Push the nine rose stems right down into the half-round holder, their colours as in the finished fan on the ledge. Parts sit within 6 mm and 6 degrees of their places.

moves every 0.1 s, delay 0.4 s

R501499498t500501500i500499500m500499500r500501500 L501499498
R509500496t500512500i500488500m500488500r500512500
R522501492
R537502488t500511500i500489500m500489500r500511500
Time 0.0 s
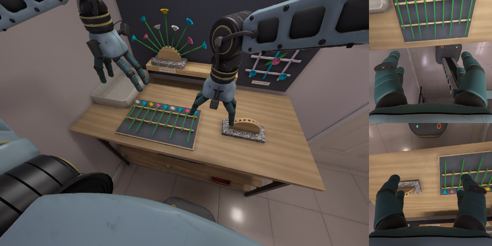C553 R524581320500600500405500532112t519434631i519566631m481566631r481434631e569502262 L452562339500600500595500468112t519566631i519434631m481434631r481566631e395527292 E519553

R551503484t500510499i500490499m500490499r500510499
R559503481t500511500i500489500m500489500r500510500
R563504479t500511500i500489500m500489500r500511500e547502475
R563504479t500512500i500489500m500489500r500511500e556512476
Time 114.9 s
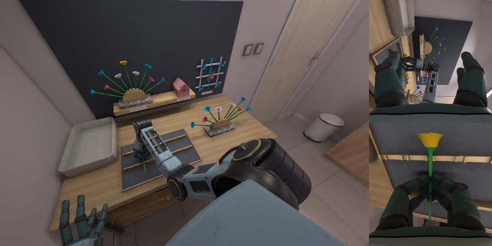C543 R441656349479597491590523538005t518489632i519511632m481509632r481489631e501613295 L426617278466494594496400493112t519566631i519434631m481434631r481566631e454612151 E453543

R538479512511493510500r500503499
R543480513513493511500t500503499
R548479515514493513500
R553478516515493514500e540518488
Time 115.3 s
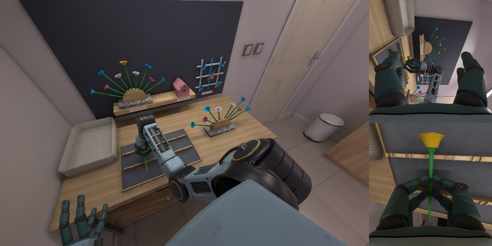C543 R446649351476597494588524541003t518491631i519510632m481509631r481489631e503614295 L426617278466494594496400492112t519566631i519434631m481434631r481566631e454612151 E453543

R559477518517494516500
R564476519518495517500
R568475519519496517500
R569475520519497516500
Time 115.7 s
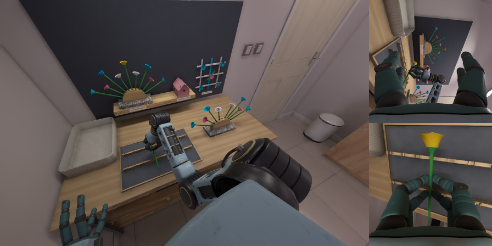C543 R458643355464593505581529551003t518491631i519510631m481509631r481489631e511620291 L426617278466494594496400492112t519566631i519434631m481434631r481566631e454612151 E453543

R568475519518499515500
R567476519518501515500
R567477519518503515500
R567477519518504514500
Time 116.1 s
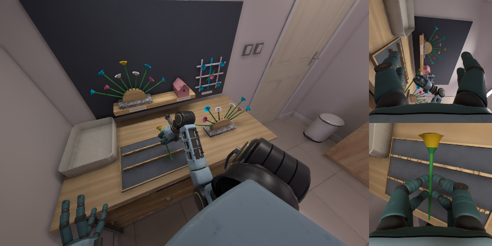C543 R476635361448583519573532560003t518491631i519510631m481509631r481489631e523624287 L426617278466494594496400493112t519566631i519434631m481434631r481566631e454612151 E453543

R568477519518505513500
R569477519518507512500
R570476520518508512500
R570476520519510511500
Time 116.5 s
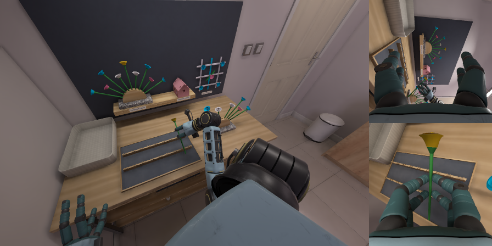C543 R496628368435569533568532566002t518491631i519510631m481509631r481489631e532626283 L426617278466494594496400493112t519566631i519434631m481434631r481566631e454613151 E453543

R570476520519511510500
R570476521519512509500
R569477522519514507500
R569477524520515506500
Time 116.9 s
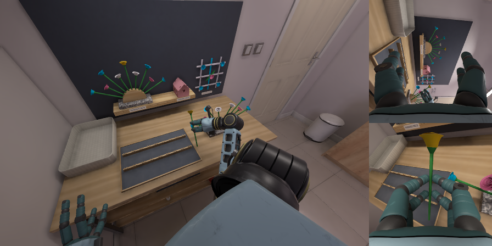C543 R516621374430552549568528567002t518491631i519510631m481509631r481489631e538626281 L426617278466494594496400493112t519566631i519434631m481434631r481566631e454613151 E453543

R567478526520516504500e505498518
R566479529521517503500
R561482534521518502500
R555485540520518500500
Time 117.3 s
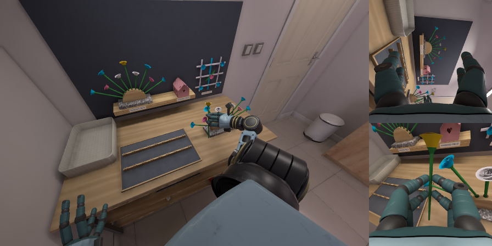C543 R537613381433534566574522564002t518491631i519510631m481509631r481489631e542626283 L426617278466494594496400493112t519566631i519434631m481434631r481566631e454613151 E453543

R541493546519518499500
R526500549518517498500
R511506544513513498500
R501508535508509498500
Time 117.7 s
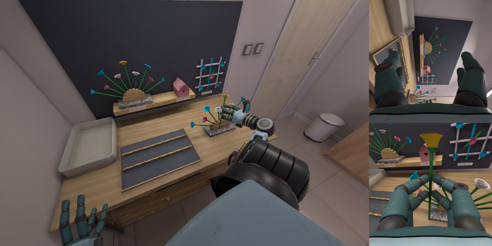C543 R557606391444516581583512555002t518491631i519510631m481509631r481489631e544625289 L426617278466494594496400493112t519566631i519434631m481434631r481566631e454613151 E453543

R497506522
hold
hold
hold
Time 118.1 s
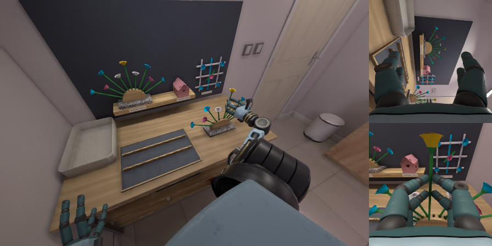C543 R566605404458501591591502542002t518491631i519510631m481509631r481489631e542624297 L426617278466494594496400493112t519566631i519434631m481434631r481566631e454612151 E453543

hold
R499500500
hold
hold
